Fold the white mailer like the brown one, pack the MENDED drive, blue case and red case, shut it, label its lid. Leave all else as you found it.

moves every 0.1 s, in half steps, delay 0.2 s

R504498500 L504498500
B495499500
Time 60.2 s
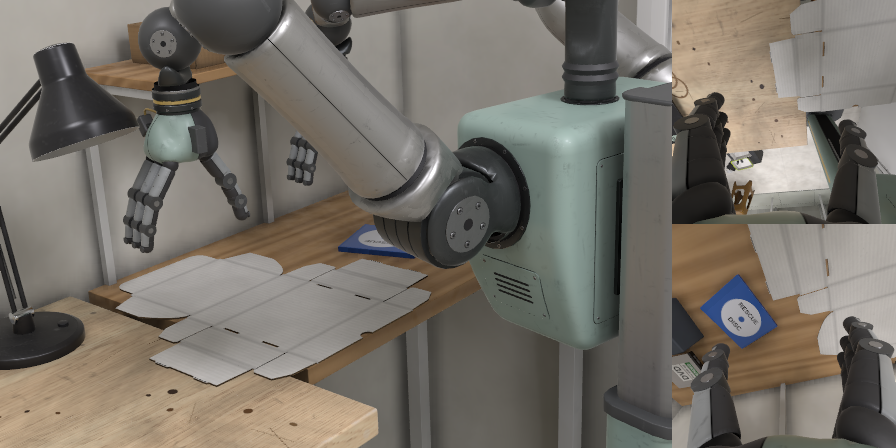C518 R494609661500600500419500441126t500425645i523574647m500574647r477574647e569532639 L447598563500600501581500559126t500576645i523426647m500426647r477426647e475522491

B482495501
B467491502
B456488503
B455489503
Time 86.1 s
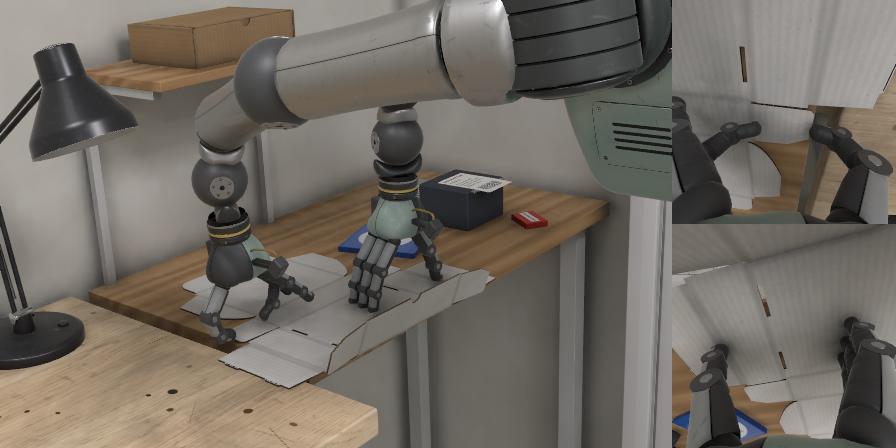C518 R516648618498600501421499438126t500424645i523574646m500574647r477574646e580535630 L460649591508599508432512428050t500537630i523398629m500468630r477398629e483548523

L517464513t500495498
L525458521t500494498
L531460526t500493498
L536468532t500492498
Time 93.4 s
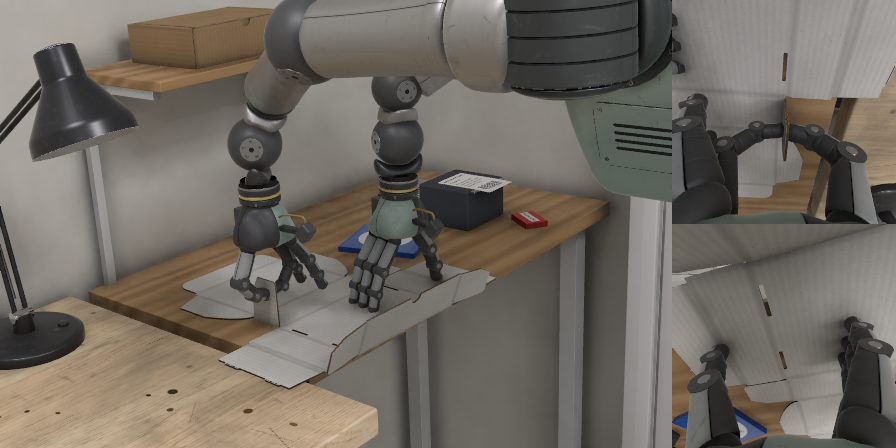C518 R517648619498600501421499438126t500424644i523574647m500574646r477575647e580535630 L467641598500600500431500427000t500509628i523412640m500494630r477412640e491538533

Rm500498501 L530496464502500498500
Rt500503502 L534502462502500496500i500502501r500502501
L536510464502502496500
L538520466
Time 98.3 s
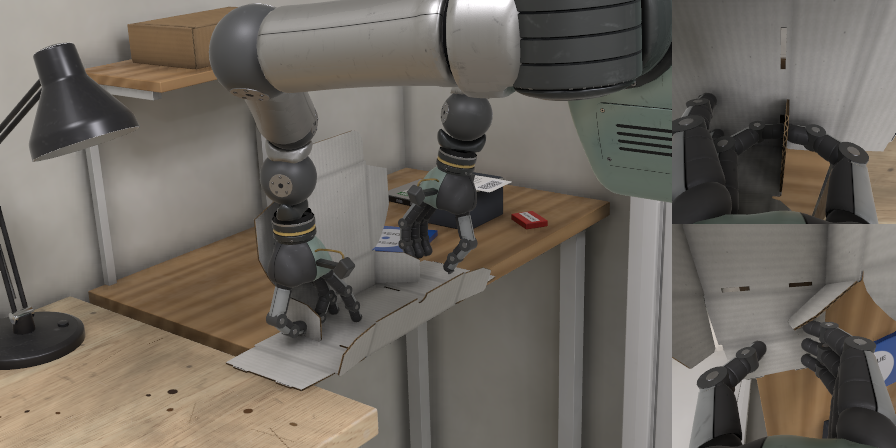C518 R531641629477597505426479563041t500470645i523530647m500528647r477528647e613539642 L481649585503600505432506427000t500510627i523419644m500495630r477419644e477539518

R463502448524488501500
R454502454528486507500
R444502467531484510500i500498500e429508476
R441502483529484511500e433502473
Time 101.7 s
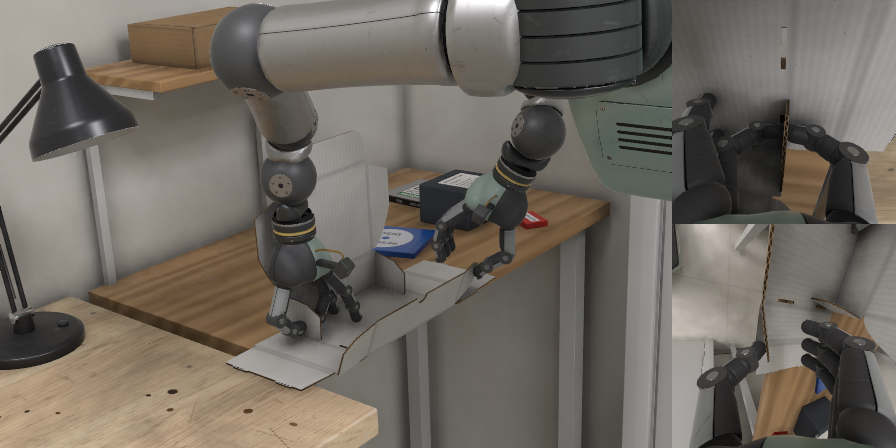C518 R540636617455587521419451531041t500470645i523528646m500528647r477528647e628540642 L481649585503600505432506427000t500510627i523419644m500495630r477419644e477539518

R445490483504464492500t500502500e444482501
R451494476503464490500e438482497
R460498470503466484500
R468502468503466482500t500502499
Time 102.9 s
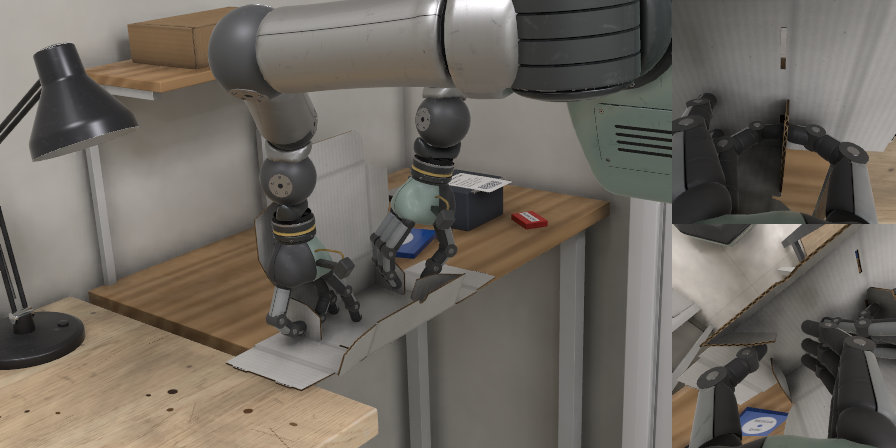C518 R519636600477597500408478468039t500471644i523528646m500528647r477528647e592532636 L481649585504600505432506427000t500510627i523419644m500494630r477419644e477539518

R505484520502514508500
R512468535503528516500t500500501
R526462539503534518500e561486521
R536466534503534518500e563488521
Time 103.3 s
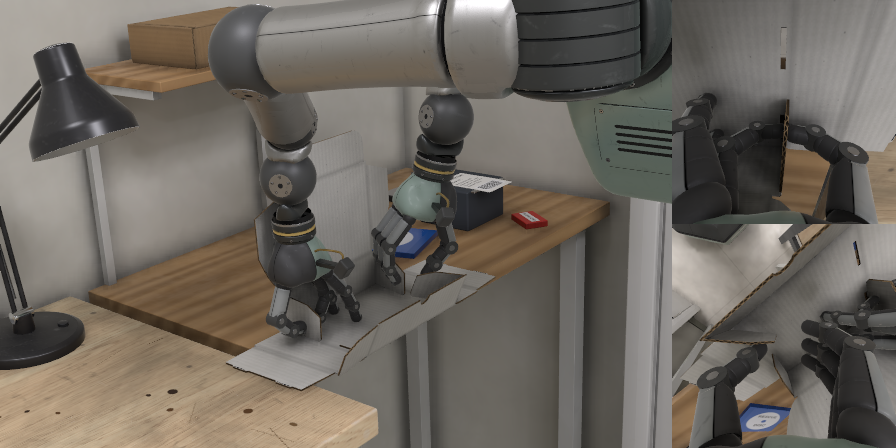C518 R520634603473596503407475474039t500471644i523528646m500528647r477528647e594532637 L481649585504600505432506427000t500510627i523419644m500494630r477419644e477539518

R540472530503534518500t500499500e565496517
R543478526503534518500e565502513
R547488522503534518500e561504509
R549496518503534518500
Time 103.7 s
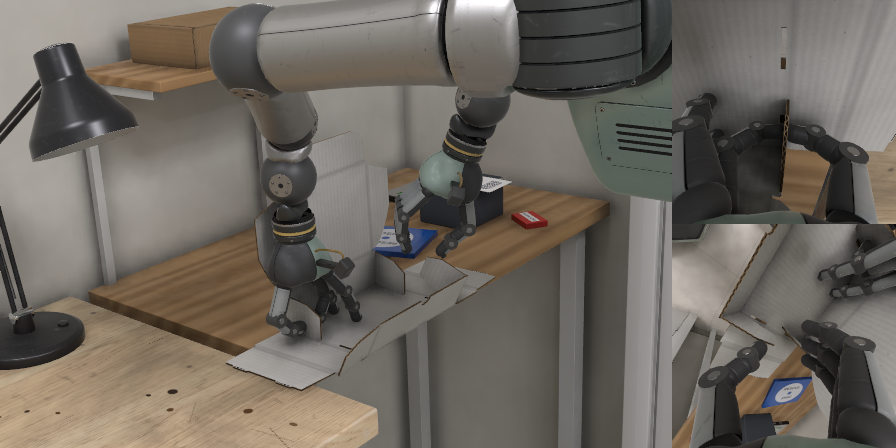C518 R527627610462592513407462497040t500471645i523528646m500528647r477528647e608530641 L481649585503600505432506427000t500510627i523419644m500495630r477419644e477539518

R553506515503534518500
R555512513503534518500
R555516513503532518500
R553518511505532518500
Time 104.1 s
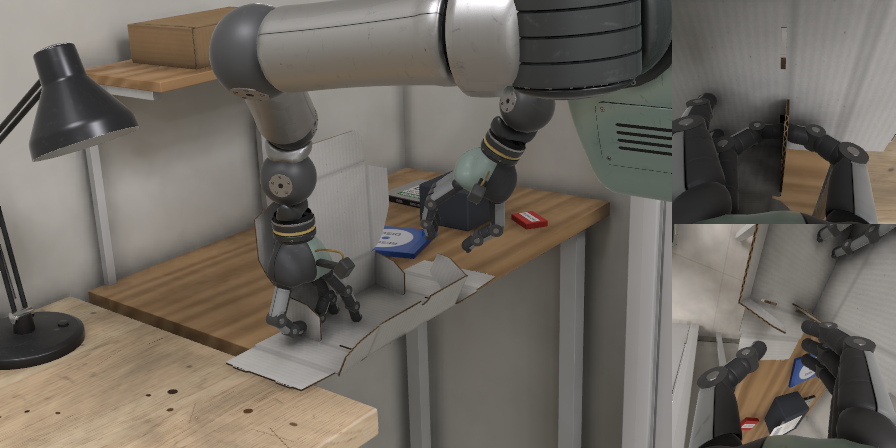C518 R538626615455586525416450519040t500470645i523528646m500528647r477528647e621532643 L481649585503600505432506427000t500510627i523419644m500495630r477419644e477539518

R547522510505534518500
R538528508503534518500
R530532506503530518500e536526492
R520532507503526516500e510512496
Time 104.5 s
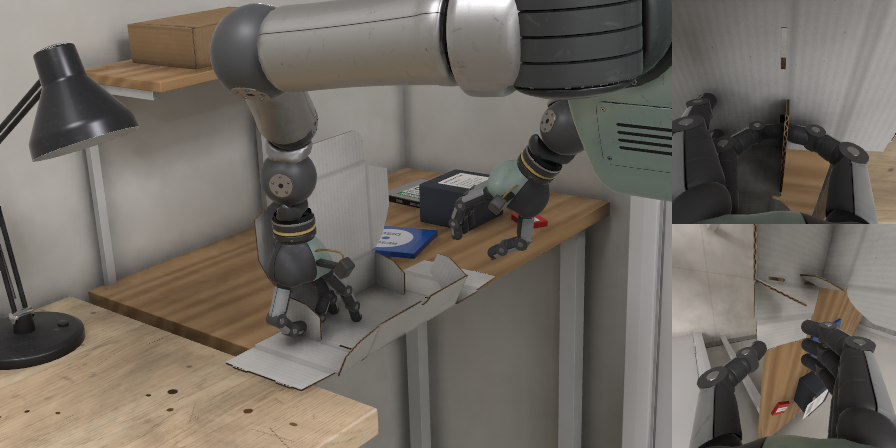C518 R549630618452579539431439538040t500470645i523528646m500528647r477528647e633539642 L481649585503600505432506427000t500510627i523419644m500495630r477419644e477539518

R514532505503524514500e472500503
R508530504501522512500e442492507
R502526504501520510500e438504505
R502524504502518510500e446522497
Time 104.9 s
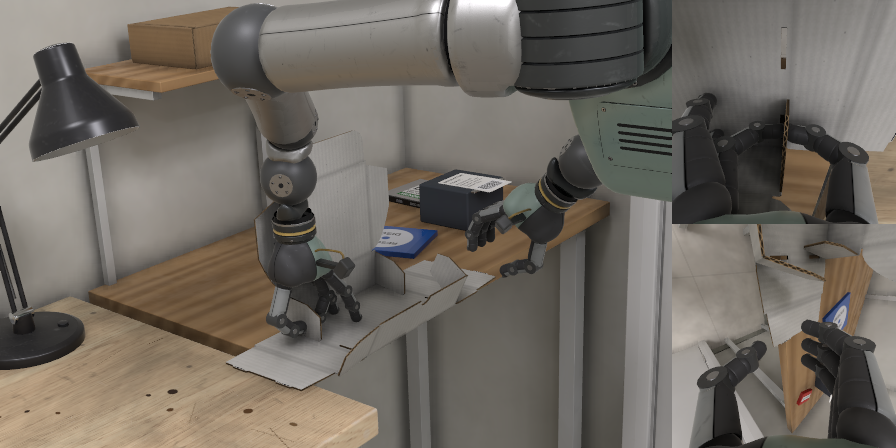C518 R554638619453573550446432549040t500470645i523528646m500528647r477528647e635542641 L481649585503600505432506427000t500510627i523419644m500495630r477419644e477539518

R504518504502512508500e466530494
R502508502e488524495
R498500500500502502500
R498498500
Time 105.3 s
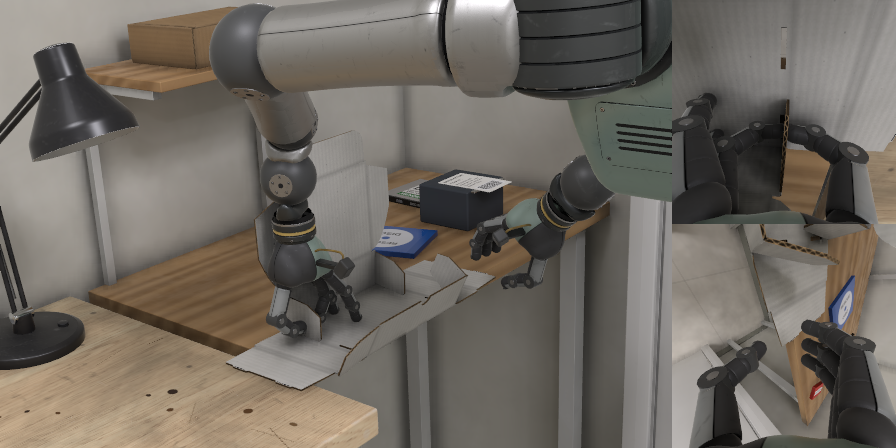C518 R555642620455570555455428554040t500470645i523528646m500528647r477528647e625546641 L481649585503600505432506427000t500510627i523419644m500495630r477419644e477539518

hold
hold
hold
hold
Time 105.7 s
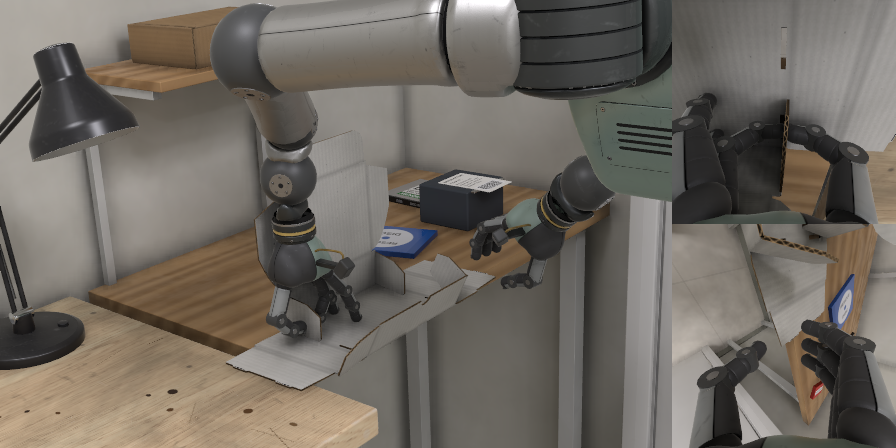C518 R555642621455570556456428554040t500470645i523528646m500528647r477528647e625547641 L481649585503600505432506427000t500510627i523419644m500495630r477419644e477539518

R500500498
R500500496
hold
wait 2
R483528511
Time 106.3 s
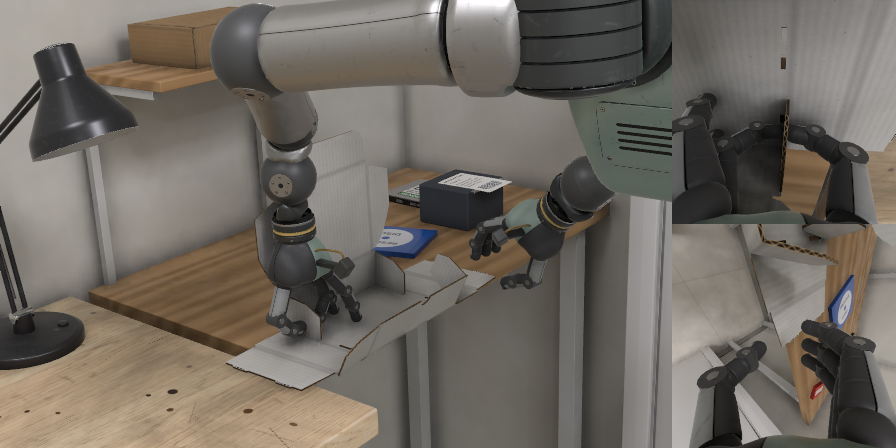C518 R555642620454570556456428554040t500470645i523528646m500528647r477528647e624547641 L481649585503600505432506427000t500510627i523419644m500495630r477419644e477539518

R465550526
R460536538
R458504538502496498500
R471474523504488492500
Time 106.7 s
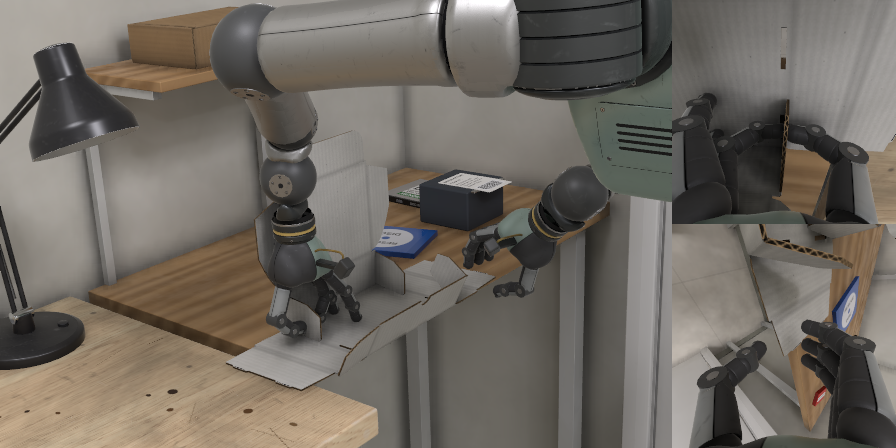C518 R551647623455570556456428554040t500470645i523528646m500528647r477528647e628554639 L481649585503600505432506427000t500510627i523419644m500495630r477419644e477539518

R484454505503478484500
R492454496507470480500t500501500
R492466492509468480500
R489474489507468482500e496484506
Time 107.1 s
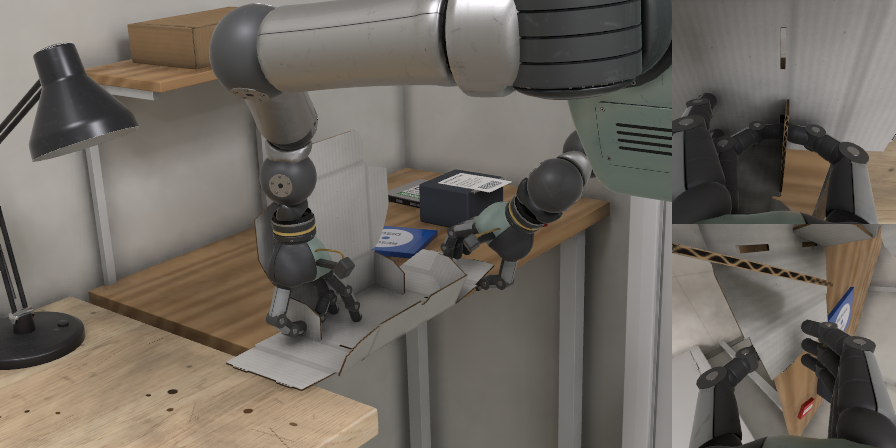C518 R544644628454571553447430548041t500469645i523528646m500528647r477528647e638557638 L481649585503600505432506427000t500510627i523419644m500495630r477419644e477539518

R487476487507468482500
R487476485505466482500t500503499
R485476483505464482500
R485474481503464482500
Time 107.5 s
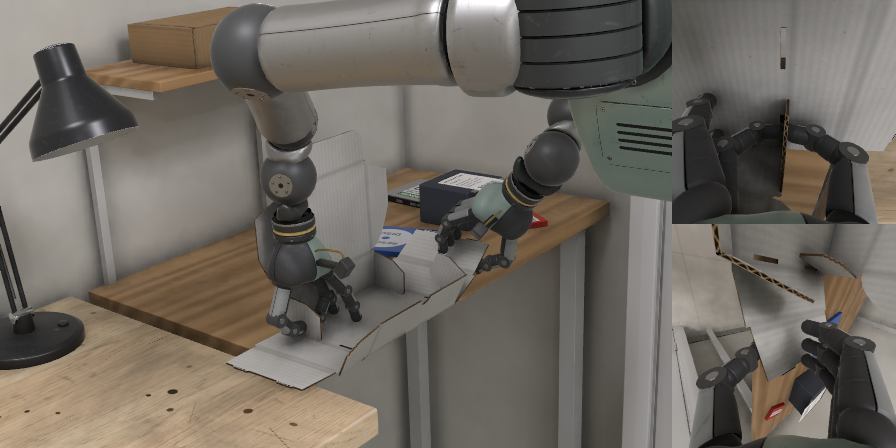C518 R543637626452575547428436529042t500469645i523528646m500528647r477528647e639554638 L481649585503600505432506427000t500510627i523419644m500495630r477419644e477539518

R483474477503466484500t500503499
R481474475501466484500
R481476473501464484500t500503500
R479478471499464484500e468476510
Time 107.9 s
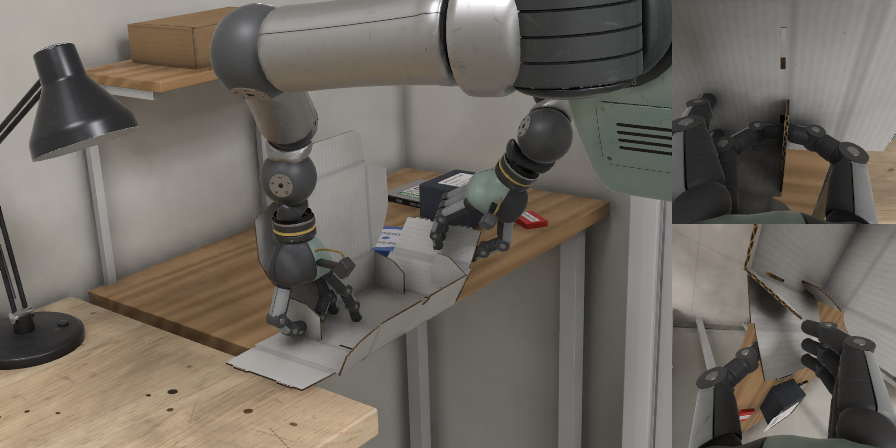C518 R540632621451579536416445506041t500470645i523528646m500528647r477528647e636551640 L481649585503600505432506427000t500510627i523419644m500495630r477419644e477539518

R476480467497464484500
R474482465497466484500
R474486463497466484500
R472488459499464484500
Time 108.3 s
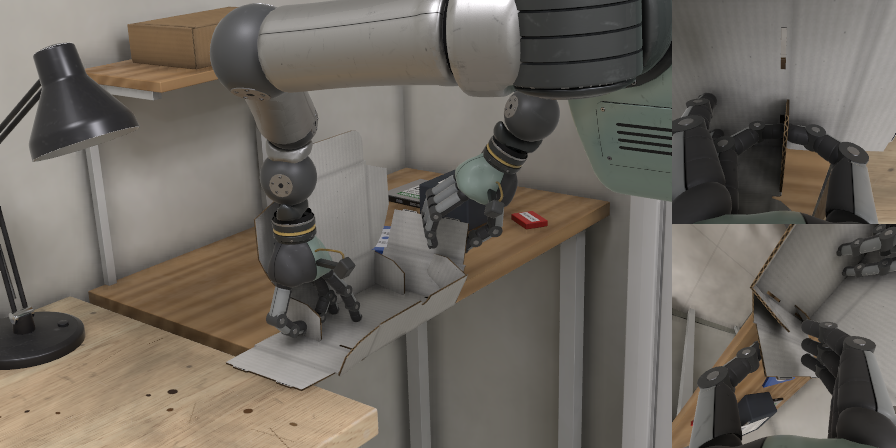C518 R535627615452585523412455482040t500471645i523528646m500528647r477528647e630546641 L481649585503600505432506427000t500510627i523419644m500495630r477419644e477539518

R470490459499466484500
R468494458501466482500
R468500458503466482500
R468512460503470480500e417490488
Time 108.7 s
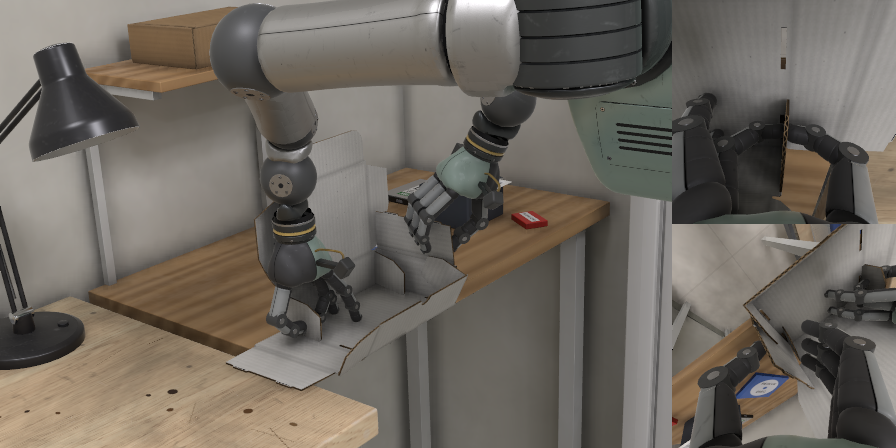C518 R530625607458590511415465460040t500471645i523528646m500528647r477528647e619544641 L481649585503600505432506427000t500510627i523419644m500495630r477419644e477539518

R470520463503474482500
R479518475501482488500t500508498
R487512487500492496500t500510498
R494508492t500511498
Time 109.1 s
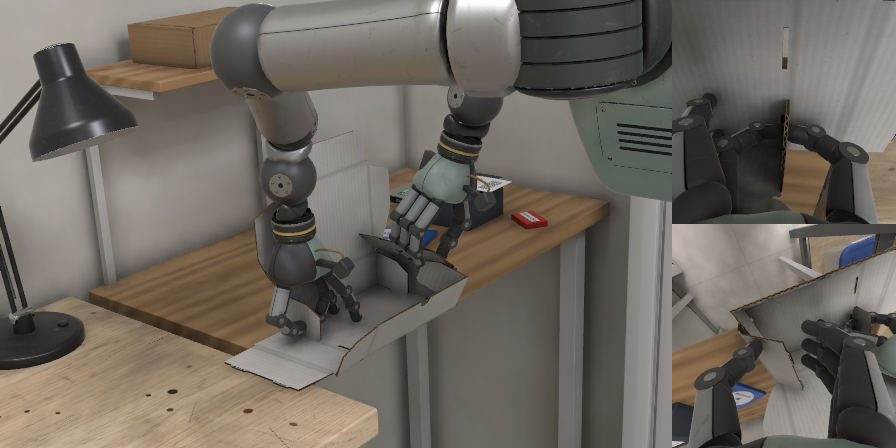C518 R525627599470595505423479440046t500465646i523528646m500528647r477528647e603542639 L481649585504600505431506427000t500510627i523420644m500495630r477419644e477539518

R496508494498500502500t500512498
Rt500512498
R496506494t500512498
Rt500512498
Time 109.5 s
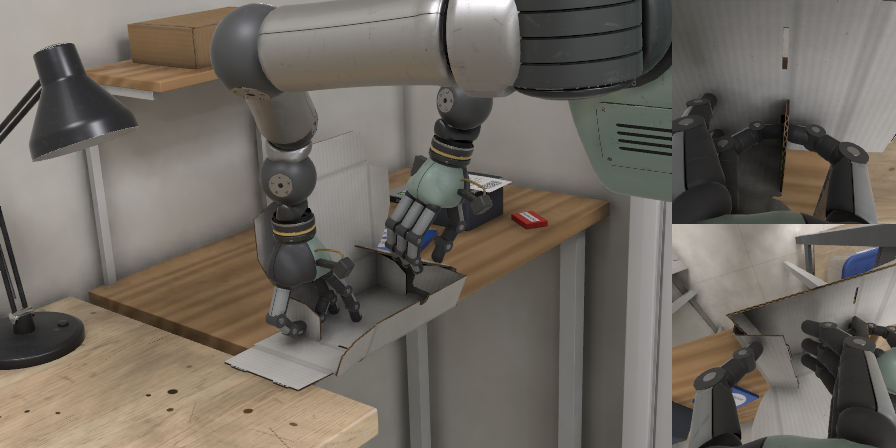C518 R524628598473596505425482437044t500466645i523528646m500528647r477528647e599542638 L481649585503600505431506427000t500510627i523420644m500495630r477419644e477539518

hold
Rt500509499
hold
R498504498t500506500
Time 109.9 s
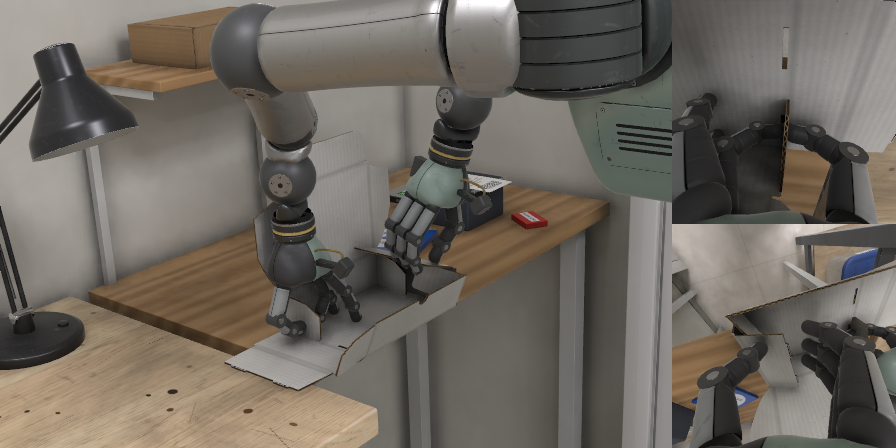C518 R524628598473596505425482437038t500472644i523528646m500528647r477528647e599542638 L481649585504600505431506427000t500510627i523420644m500495630r477419644e477539518

R505478514498498498500t500505500
R516446537498494494500t500503500e529444515
R527440567498492490500t500501500e545432518
R532460584497492488500t500496500e549454514
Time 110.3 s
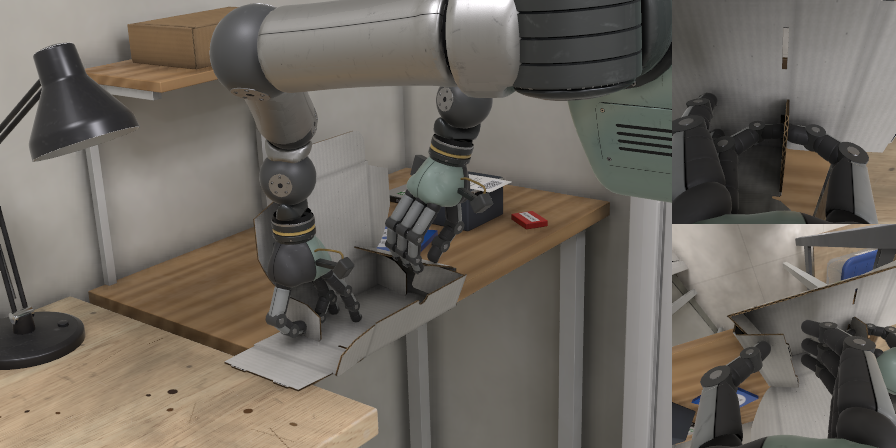C518 R524626599473596504425482436034t500476644i523528646m500528647r477528647e600541638 L481649585504600505431506427000t500510627i523420644m500495630r477419644e477539518

R539482594497490488500t500495500
R543492594497490488500t500494501
R547500590497490488500e542486504
R546504588499490490500e534470502
